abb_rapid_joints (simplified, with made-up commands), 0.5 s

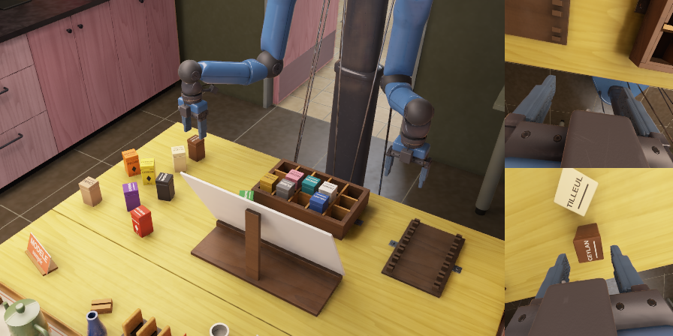R joints 23 3 104 0 -107 -15, 422 -357 112, 0 1 -100, -13 -99 -1, 62. L joints 30 -15 125 0 -110 -30, 300 341 127, 0 0 -100, 0 -100 0, 94. Torso joints 824. Base. Camera 1581 624 1074, -67 -43 -60, -54 84 0
T_ROB_R: MoveAbsJ [22.7,3.1,103.9,0.3,-107.1,-15.3], v10, fine, tool0;
T_ROB_R: g_MoveTo 62.1;
T_ROB_L: MoveAbsJ [29.6,-15.1,124.8,0.0,-109.6,-29.7], v10, fine, tool0;
T_ROB_L: g_MoveTo 94.0;
Set_torso [824.0];
Set_base [0.0,0.0,0.0];

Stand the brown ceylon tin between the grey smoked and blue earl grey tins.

T_ROB_R: MoveAbsJ [22.5,2.1,98.4,0.1,-100.3,-15.2], v80, fine, tool0;
Set_base [0.0,-0.1,0.0];
